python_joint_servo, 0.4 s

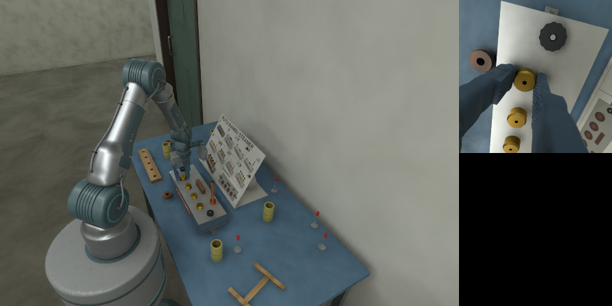R joints -42 44 112 0 24 137, 404 339 88, 0 0 -100, 100 -7 0, 30. Torso joints 271. Base. Camera 87 -681 1009, 39 70 -60, 88 -47 1
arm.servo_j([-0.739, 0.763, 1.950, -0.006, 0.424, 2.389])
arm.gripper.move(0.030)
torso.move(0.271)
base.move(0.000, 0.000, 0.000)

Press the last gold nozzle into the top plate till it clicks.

arm.servo_j([-0.738, 0.760, 1.952, 0.000, 0.425, 2.382])
arm.gripper.move(0.045)
